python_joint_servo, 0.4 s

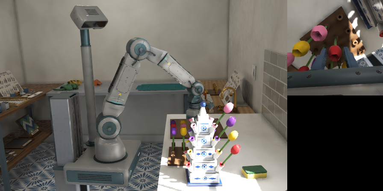R joints -21 19 4 114 -1 47 51, 463 179 1074, 0 1 -100, -44 -90 0, 41. Torso joints 610. Base. Camera 477 -1297 1608, -18 96 -23, 98 17 -4
arm.servo_j([-0.358, 0.329, 0.066, 1.990, -0.018, 0.825, 0.889])
arm.gripper.move(0.041)
torso.move(0.610)
base.move(0.000, 0.000, 0.000)

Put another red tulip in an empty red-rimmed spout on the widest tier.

arm.servo_j([-0.360, 0.346, 0.065, 1.996, -0.020, 0.803, 0.889])
arm.gripper.move(0.035)
